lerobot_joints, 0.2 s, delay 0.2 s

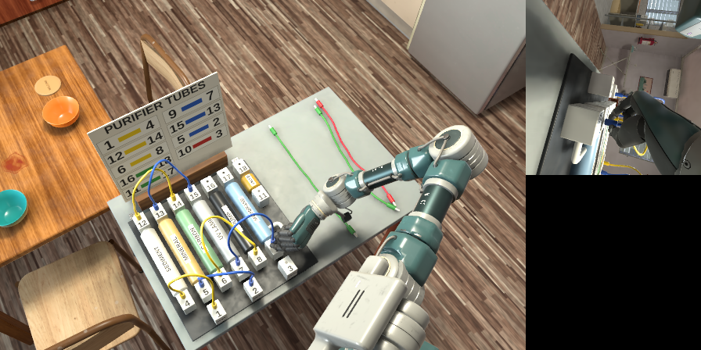R joints 43 97 -90 116 4 39 -21, 358 -263 870, 77 35 -53, -37 93 8, 0, tips 11 42 121, 18 63 126, 7 45 63, -10 43 56, -22 42 51. Torso joints 690. Base. Camera 131 190 2092, 25 -43 -87, -87 -49 -1
{"j1.pos": 42.5, "j2.pos": 97.4, "j3.pos": -90.1, "j4.pos": 115.7, "j5.pos": 3.7, "j6.pos": 38.7, "j7.pos": -20.8, "grip.pos": 0, "thumb_x.pos": 11.5, "thumb_y.pos": 42.0, "thumb_z.pos": 121.4, "index_x.pos": 18.4, "index_y.pos": 62.9, "index_z.pos": 126.3, "middle_x.pos": 6.9, "middle_y.pos": 44.6, "middle_z.pos": 62.8, "ring_x.pos": -10.1, "ring_y.pos": 43.2, "ring_z.pos": 55.7, "little_x.pos": -21.7, "little_y.pos": 41.9, "little_z.pos": 51.1, "t1.pos": 689.6, "forward.pos": 0.0, "left.pos": 0.0, "turn_left.pos": 0.0}

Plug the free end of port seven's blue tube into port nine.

{"j1.pos": 42.5, "j2.pos": 97.4, "j3.pos": -90.3, "j4.pos": 115.6, "j5.pos": 3.7, "j6.pos": 38.7, "j7.pos": -21.0, "grip.pos": 0, "thumb_x.pos": 11.0, "thumb_y.pos": 41.0, "thumb_z.pos": 121.4, "index_x.pos": 15.6, "index_y.pos": 65.6, "index_z.pos": 126.1, "middle_x.pos": 6.8, "middle_y.pos": 44.6, "middle_z.pos": 62.7, "ring_x.pos": -10.2, "ring_y.pos": 43.5, "ring_z.pos": 55.5, "little_x.pos": -20.9, "little_y.pos": 41.5, "little_z.pos": 51.2, "t1.pos": 689.6, "forward.pos": 0.0, "left.pos": -0.1, "turn_left.pos": 0.0}
